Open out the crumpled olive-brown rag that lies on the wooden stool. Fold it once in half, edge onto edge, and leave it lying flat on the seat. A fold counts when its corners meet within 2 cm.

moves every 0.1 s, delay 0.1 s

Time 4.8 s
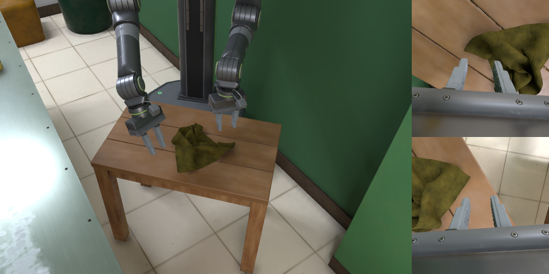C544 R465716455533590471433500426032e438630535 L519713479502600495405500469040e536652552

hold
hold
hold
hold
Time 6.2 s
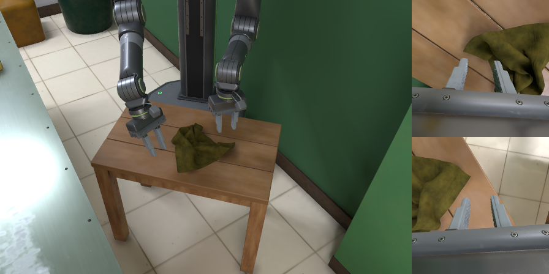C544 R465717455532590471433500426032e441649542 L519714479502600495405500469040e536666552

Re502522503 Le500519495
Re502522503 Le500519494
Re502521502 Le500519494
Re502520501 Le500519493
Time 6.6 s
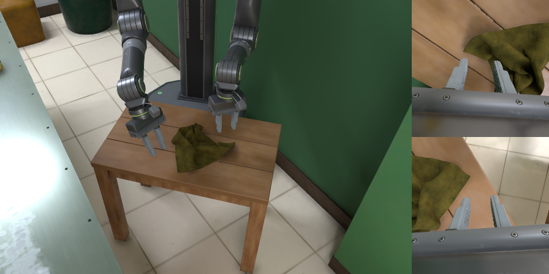C544 R465717455532590471433500426032e442660544 L519714479502600495405500469040e536675551

Re502519500 Le500518493
R499499501e501517499 Le500516493
Re501515499 Le500515493
Re500513498 Le500513493
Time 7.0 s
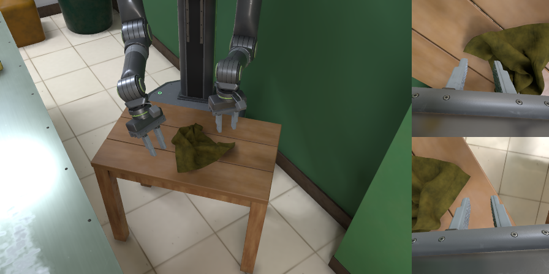C544 R465717455532590471433500426032e443666544 L519714479502600495405500469040e536681549

R500500501e500511498 L500500501e500510494
Re500508498 Le500508495
L499500500
hold
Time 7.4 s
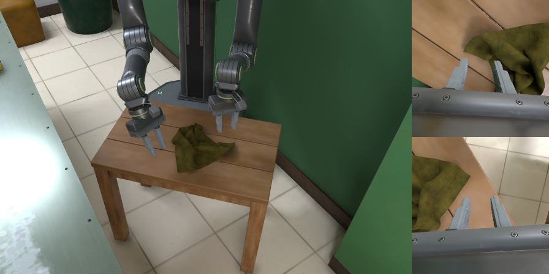C544 R465717455532590471433500426032e444672544 L519714479502600495405500469040e536686547

hold
hold
R506505497 L504508503501497500492
R514511494501498501500 L509516505502493501500
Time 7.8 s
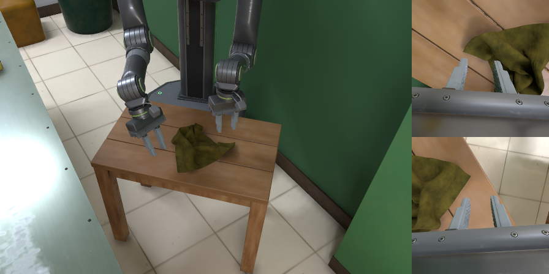C544 R465717455533590471433500426032e444672544 L519714478502600495405500469040e536686547

R520515492502497502500 L513521506502491501500
R523517490502497502500 L514524507502490501500
R523518490501497502500 L511525506501491501500
R521519492501498502500 L509524505501493501500
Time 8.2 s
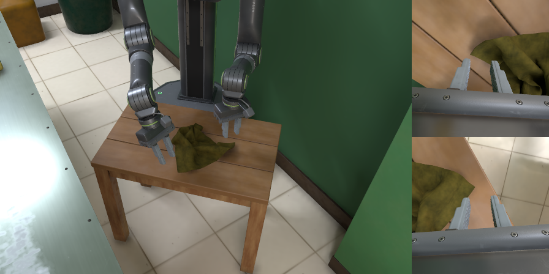C544 R474724451532591474436501423032e446666537 L524723481501600498410500457032e541687550

R514519496501500502500 L506521504501495500500
R507517500e501486485 L503518502500497500500
R503514503500502500500 L500514501
R501510503 L500510501
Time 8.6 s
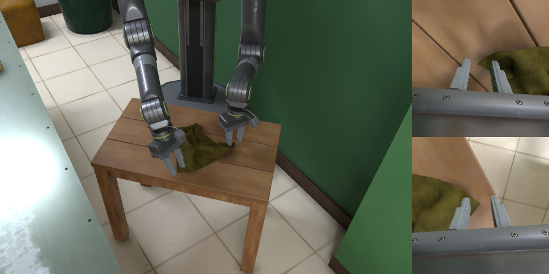C544 R481734449529593476437500423032e447657528 L527734482500600500414500450032e544688553

R500504502500501500500 L500505501
R499502503
hold
R499502503500500500468 L500502501501500500468
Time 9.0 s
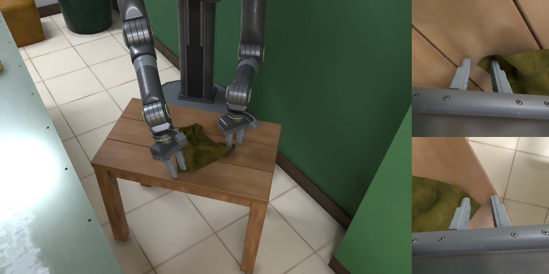C544 R481735449529593475435500424032e447656527 L527736482500600499414499450032e544688553

hold
hold
L500502501500500499500
R499502502
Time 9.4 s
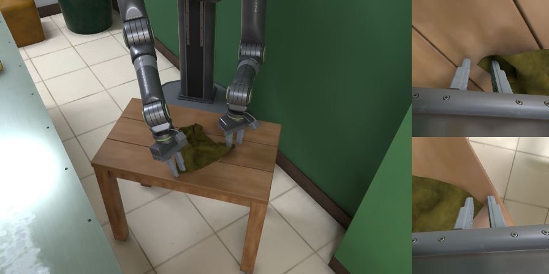C544 R481735449529592475435500424007e447656528 L527736482499600500414499450021e544688553

hold
hold
hold
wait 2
R492493501 L497492497499504499500
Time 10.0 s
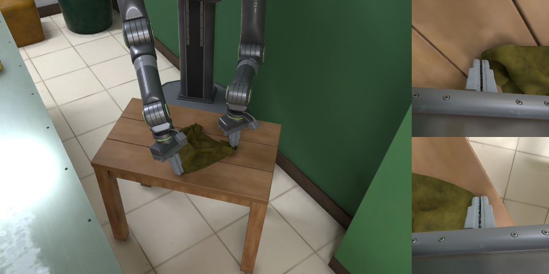C544 R481735449529593475435500424001e447656527 L527736482500600500414500450002e544688553

R485484500500502500500 L492481492497509499500
R479473498499503499500 L487470487494513500500
R475467498499503499500 L484463484493515500500
R473465498500504500500 L483461482493517500500
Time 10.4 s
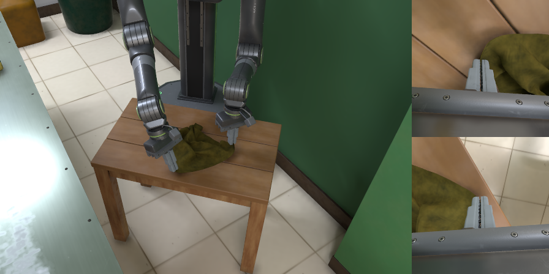C544 R474727448529592474433500426001e445663534 L523726477500600493407497463002e540687549

R473466498500504500500 L482462480493517500500
R472466499499504500500 L481464479493516500500
R471466500499505501500 L480464478493516500500
R470466501500506501500 L480465478494517500500
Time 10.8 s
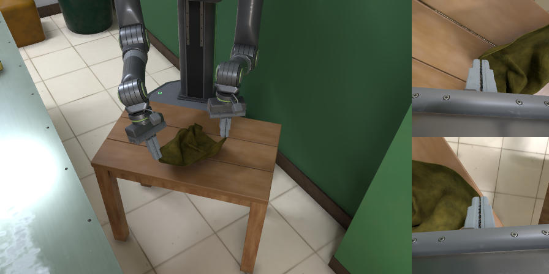C544 R462711447527592472429499430001e440666536 L515710468496599483401494489002e535684541

R470465502500506501500 L479466477494517501500
R470465502500505501500 L478466476494517501500
R470466502500505501500 L479466476493517502500
R472466502499506502500 L479467476494516502500
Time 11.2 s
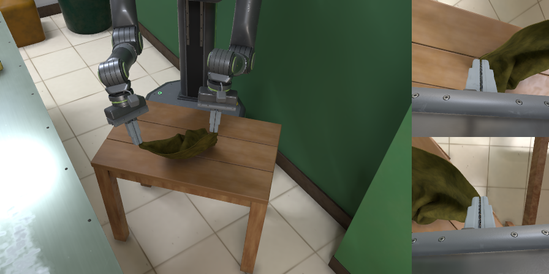C544 R449696447523592469423498436001e433666534 L505695457490597476401493516002e531679529

R473465502499506502500 L479467475494516501500
R475465502499505502500 L479467474494517501500
R478466502500505502500 L479467474494517501500
R480467502500505503500 L480467474495517501500
